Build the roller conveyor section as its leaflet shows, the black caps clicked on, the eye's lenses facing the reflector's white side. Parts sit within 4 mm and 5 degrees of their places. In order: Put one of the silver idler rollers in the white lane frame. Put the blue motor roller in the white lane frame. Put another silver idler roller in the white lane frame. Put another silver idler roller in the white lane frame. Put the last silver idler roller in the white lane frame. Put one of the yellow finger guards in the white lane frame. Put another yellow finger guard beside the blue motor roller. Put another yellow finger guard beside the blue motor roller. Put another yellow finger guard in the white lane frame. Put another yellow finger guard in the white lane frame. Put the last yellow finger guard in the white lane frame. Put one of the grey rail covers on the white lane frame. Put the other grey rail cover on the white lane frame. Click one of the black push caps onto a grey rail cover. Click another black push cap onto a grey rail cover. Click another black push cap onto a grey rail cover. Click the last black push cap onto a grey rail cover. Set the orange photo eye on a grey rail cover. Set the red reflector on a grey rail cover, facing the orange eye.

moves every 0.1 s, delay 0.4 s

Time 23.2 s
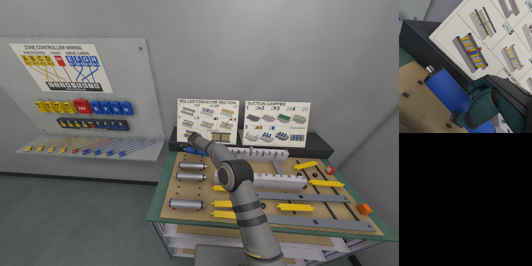C538 R499657405500600500522500598036t514515604i518564605m503564605e529590311

R550481486500524500500
R550483486499523500500
R550484486499523500500
R550486486499523500500
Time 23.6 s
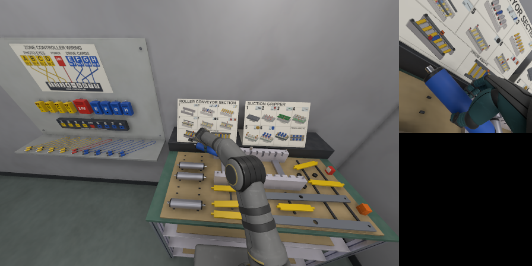C538 R516648401500600501548499588036t513515604i518564605m503564605e532580306

R549487487500524499500
R549489486500524499500
R549490487500524499500
R549492486500523500500
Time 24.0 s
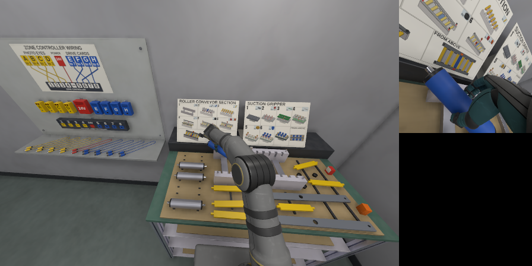C538 R535643396500600500573500569036t513515604i518564605m503564605e536574302

R549493486500523500500
R549495486500523500500e514502503
R548496486500523500500
R549500487500523500500
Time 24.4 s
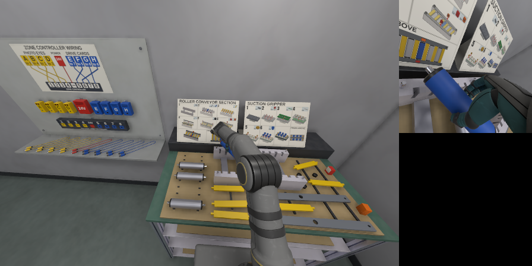C538 R551640392500600500589500545036t513515604i518564605m503564605e539573302

R547502487500522500500
R543506488500520499500
R536510490500517499500
R526513492500513499500
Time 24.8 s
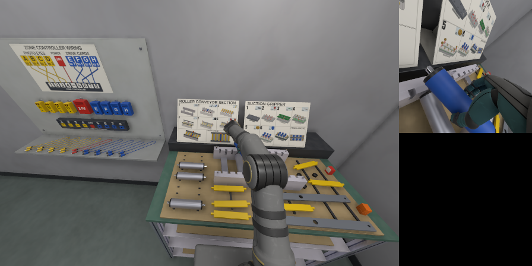C538 R568640387500600500598500519036t513515604i518564605m503564605e543574303

R517515495500508500500t500525493m501490497
R509510497500504500500
hold
R501499499
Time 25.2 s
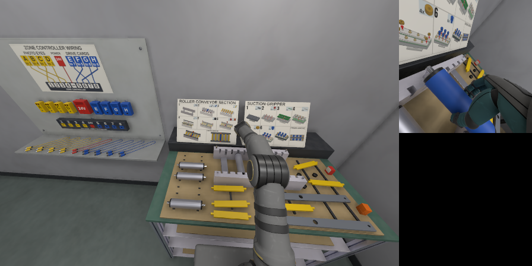C538 R580643384501600500600499499036t513515604i518564605m503564605e546577305

hold
hold
hold
hold
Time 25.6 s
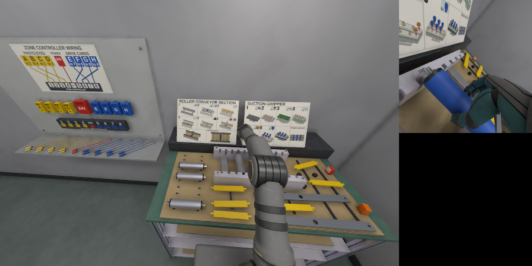C538 R583647383501600500600499494036t512515604i518563605m504564605e547579307

hold
R499497499t502525494
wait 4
R500497499499501500500
R500498499498502500500t503525493
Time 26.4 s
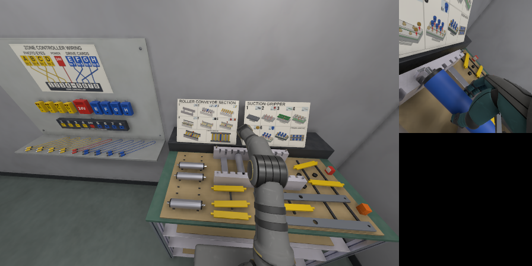C538 R583647383501600500600499494036t512515605i518563605m504564605e547579307

R500500500498502500500
R500503500498502500500
R500504500
R500504499
R501504499
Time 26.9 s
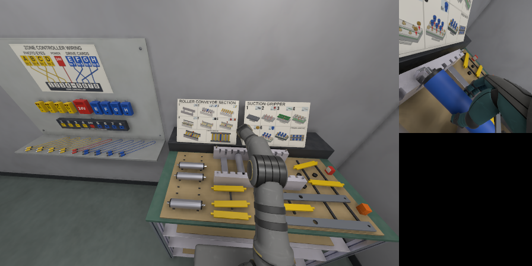C538 R583647383501600499600499493036t512515605i518563605m504564605e547580307

R501504499
R501504499
R500504499
R500504499
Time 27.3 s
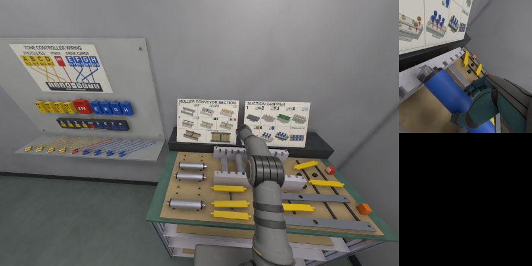C538 R583649383501600497600499491036t513515605i518563605m504564605e547582308

R500504500
R500504500
R500504500
R500505499
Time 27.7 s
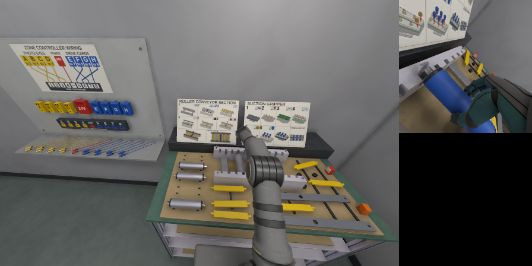C538 R583652383501600497600499491036t513515605i518563605m504564605e547582309

R501505499
R501504499
R501504499
R500504499
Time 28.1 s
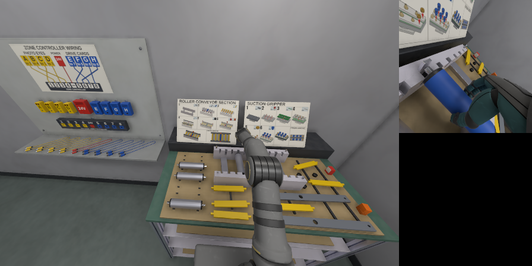C538 R583654383501600497600499491036t513515605i518563605m504564605e547583309

R500505499
R500504499
R500504499t504525493
R500504500
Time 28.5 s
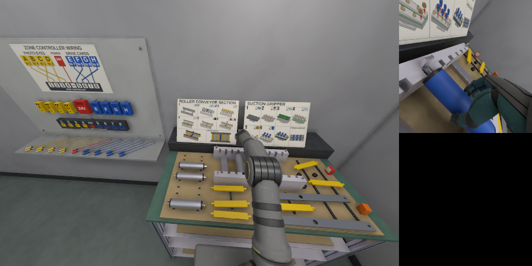C538 R583657383501600497600499492036t513515605i518563605m504564605e547584310

R500504500
R500504500
R500504499
R500505499
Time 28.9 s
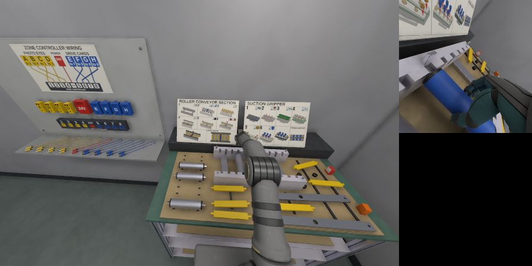C538 R583659383501600497600499492036t513515605i518563605m504564605e547585310

R500505499
R500504499
R500503499
hold
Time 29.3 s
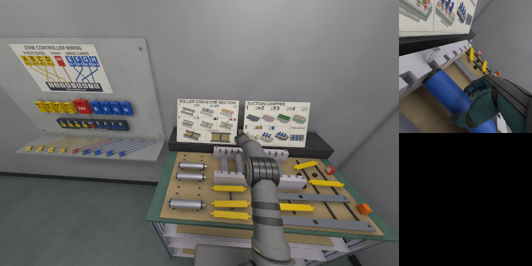C538 R583662383501600497600499492036t513515605i518563605m504564605e547586311

hold
hold
R500499500t503519496i499488498m500492498
Rt501507499i500496499m500497499
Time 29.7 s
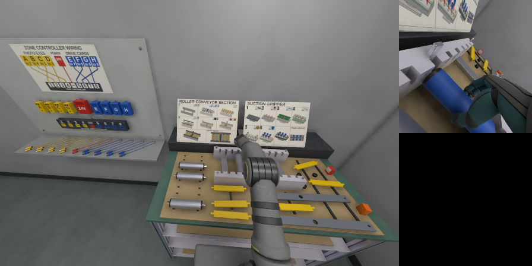C538 R583664383501600497600499492036t513515605i518563605m504564605e547587312

Rt500499500i500501500m500501500
Rt500499500i500501500m500501500
Rt500498500i500502500m500502500
Rt500498500i500502500m500502500
Rt500496500i500504500m500504500
hold
R501499499t500497500
R501490500t500497500i500503500m500502500
R499479499500499500500
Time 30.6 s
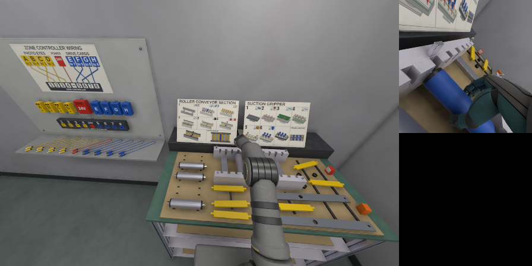C537 R582661384501600497600499490042t513512605i518566605m504567606e546584313

R492469495500496500500
R482466489500491500500t500498500i499503500m499503500
R468469482500486500500t500498500e491461470
R458475477500481501500
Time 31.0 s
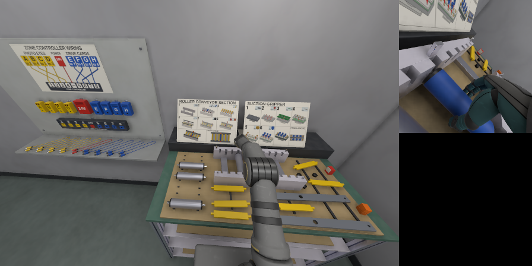C538 R583664383501600497600499491049t513508605i518570605m504570606e547587312

R451482473500478501500i500501500
R449486472500476501500
R449489471500476500500
R449491472500476500500
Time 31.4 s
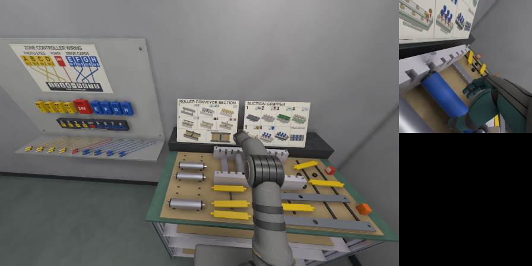C538 R578653380501600498600499500054t513506605i518573605m503572606e545578305

R449493472500477500500
R449494472499477501500
R449496472499477501500
R449497472499476501500
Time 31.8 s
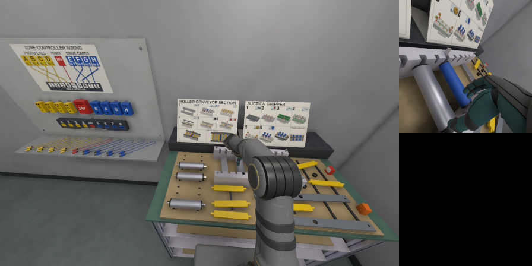C537 R561648371501600499596499527055t513505605i518574605m503573606e541565292

R450498472500476501500
R449499472500476501500
R449501472500477501500
R450502472500477500500
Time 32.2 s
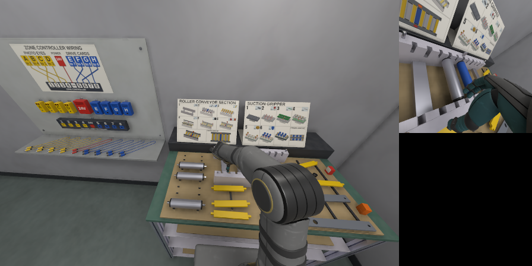C537 R541645360501600499583499556055t513505605i518574605m503573606e538557277

R450504472499477500500
R450505472499476501500
R449508472499476501500
R449510473500476501500
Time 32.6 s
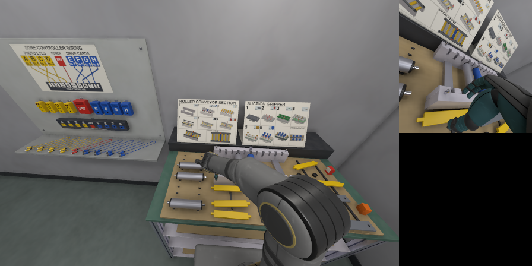C537 R525645351501600500566499575055t513505605i518574605m503573606e538555270

R450514473500477501500
R452518474499478501500
R458523477499480501500
R465526481499484501500
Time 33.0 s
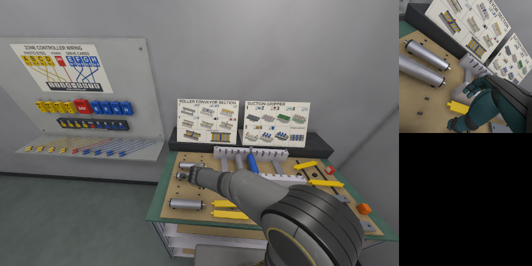C537 R505647340501600500539500592055t513505605i518574605m503573606e536554265

R477527487500489501500
R487524492500493501500
R495516497
hold
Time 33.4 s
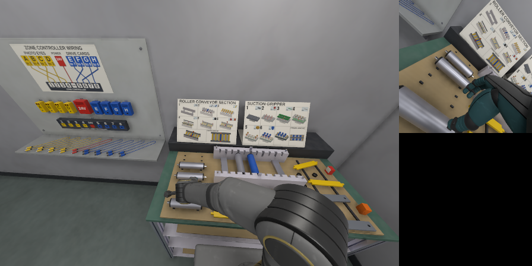C537 R489654331501600500514500599055t513505605i518574605m503573606e533555268

hold
hold
hold
hold
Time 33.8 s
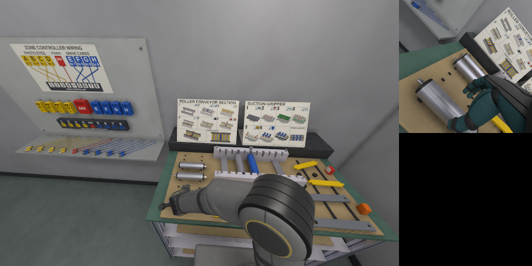C537 R484661328500600500506500600055t513505605i518574605m503573606e530557272

R502500501
R502500502
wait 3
R501507500
R501514500
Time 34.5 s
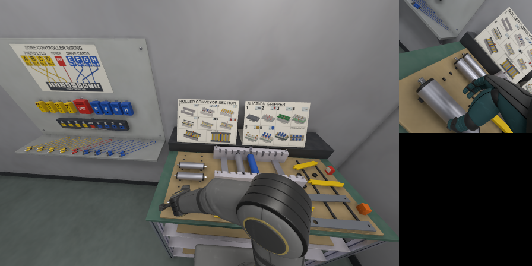C537 R484662328500600500506500600055t513505605i518574605m503573606e530557272

R501521500
R500523500t500501500i500498500m500498500
R501521500t500502500m500499500
R500517500t501510499i500493500m500496499
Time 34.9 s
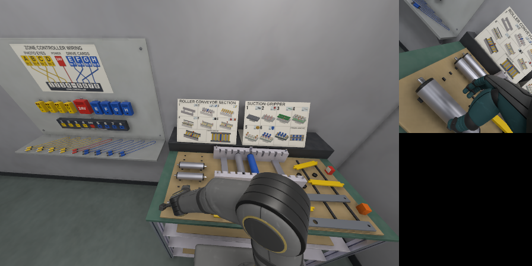C537 R484663328500600500506500600055t513505605i518574605m503573606e529557273

R501510501t500499500i500499500m500499500
R501504501t500509499i500493499m500496499
Rt499497500i500502500m501500500
Rt500502500i500498500m500497500
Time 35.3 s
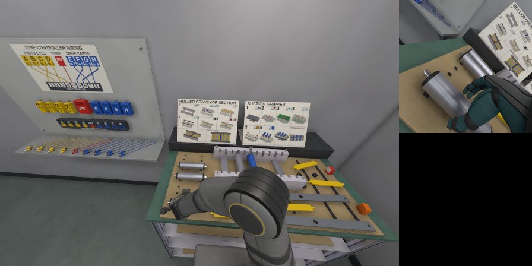C537 R484670328500600500506500600053t513506605i518572605m503572606e526560278

Rt500504500i500495500m500495500
Rt500505500i500495500m500495500
Ri500495500m500495500
Rt500499500i500501500m500495500
Rt500508499i500495500m500498500
